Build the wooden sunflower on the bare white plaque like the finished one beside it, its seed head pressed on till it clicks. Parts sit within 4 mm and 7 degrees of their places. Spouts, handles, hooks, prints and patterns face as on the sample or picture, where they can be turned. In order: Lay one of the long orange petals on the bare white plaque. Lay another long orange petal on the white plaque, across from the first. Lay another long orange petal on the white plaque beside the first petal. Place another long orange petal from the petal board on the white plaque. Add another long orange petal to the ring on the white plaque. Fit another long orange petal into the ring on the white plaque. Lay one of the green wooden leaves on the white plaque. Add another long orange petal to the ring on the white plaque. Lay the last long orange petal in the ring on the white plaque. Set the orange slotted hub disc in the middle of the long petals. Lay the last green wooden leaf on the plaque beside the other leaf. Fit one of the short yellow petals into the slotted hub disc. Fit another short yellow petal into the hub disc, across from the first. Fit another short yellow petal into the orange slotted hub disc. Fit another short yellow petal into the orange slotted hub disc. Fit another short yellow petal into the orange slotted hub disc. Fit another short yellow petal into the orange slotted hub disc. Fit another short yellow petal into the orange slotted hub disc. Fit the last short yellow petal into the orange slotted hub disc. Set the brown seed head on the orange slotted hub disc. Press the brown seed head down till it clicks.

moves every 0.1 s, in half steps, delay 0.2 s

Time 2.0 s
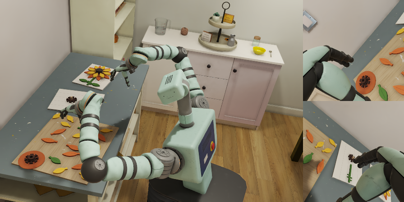C534 R477714600500600501410500543081t513490603i518589604m503590605e554686638 L430726532491597521591517461080t513510603i518411604m503410605e468711443

L499500604541522522500e480514530
L519500611542532524500e480512532
L541502613542544524500e480514532
L562502606539554523500e481512533
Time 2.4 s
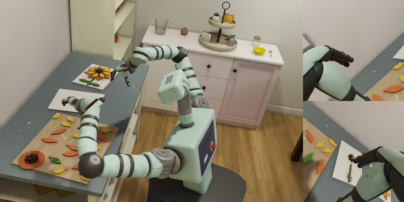C534 R477714600500600501410500543081t513490603i518589604m503590605e554686638 L429726555482585550579543457080t513510603i518411604m503410605e464712450

L568504589532560526500e486512534
L555500566522562534500e489508530
L531502539513560542500e492502523
L513512516500558549500
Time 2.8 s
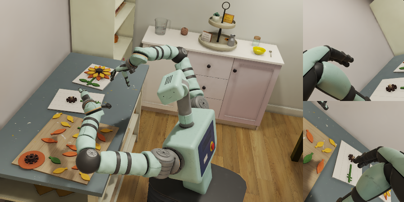C534 R477714600500600501410500543081t513490603i518589604m503590605e554686637 L442727576493568573545568442080t513510603i518411604m503410605e461714457

L503534497488554550500e494494517
L501552480478552548500e496494517
L503572464466552539500e496492517
L510580451457550532500e497490519
